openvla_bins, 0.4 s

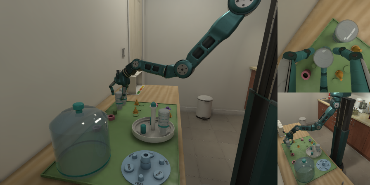R -127 15 1025, -24 83 51, 97 25 4, 59, tips 0 -38 152, 32 19 152, -32 19 152. Base. Camera 421, -1 -96 -30

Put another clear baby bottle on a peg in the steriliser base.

128 128 129 128 128 128 80 128 131 128 125 127 128 130 127 128 128 128 128
